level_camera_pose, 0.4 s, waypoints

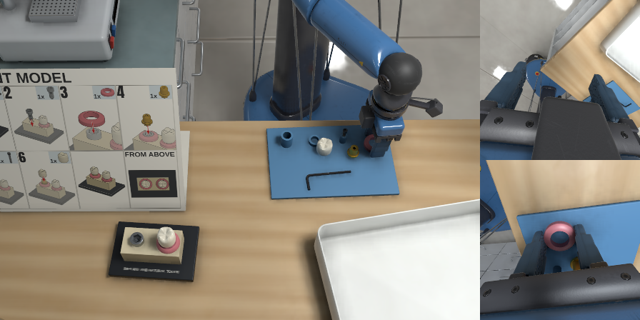R 273 1018 639, 0 100 0, 10 0 -100, 43. L 600 773 552, 0 100 0, -83 0 -56, 94. Base. Camera 1039, -1 86 51, 100 1 0
R568754410500600500510500400043 L650693388500600500417500444094 B500500500

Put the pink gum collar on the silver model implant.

R568754410500600500510500400032
